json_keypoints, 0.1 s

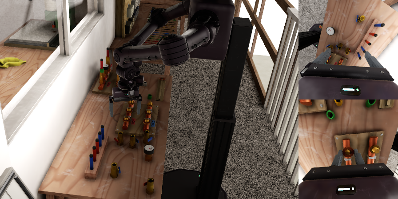R 399 -106 100, 0 0 -100, -100 -1 0, 36. L 378 320 255, 0 0 -100, 94 34 0, 110. Base. Camera 188 1592 1097, 6 -86 -51, -99 -10 6
{"right": {"points": [399.2, -106.4, 219.8, 427.0, -106.3, 99.8, 370.8, -106.6, 99.9]}, "left": {"points": [378.7, 320.0, 374.6, 439.5, 342.3, 254.5, 317.3, 297.8, 254.8]}, "base": [0.0, 0.0, 0.000]}

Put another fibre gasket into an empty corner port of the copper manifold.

{"right": {"points": [404.9, -91.2, 218.0, 431.1, -90.8, 98.0, 378.8, -91.2, 97.9]}, "left": {"points": [378.6, 320.0, 374.8, 439.4, 342.3, 254.6, 317.2, 297.9, 254.9]}, "base": [-0.1, 0.0, 0.000]}
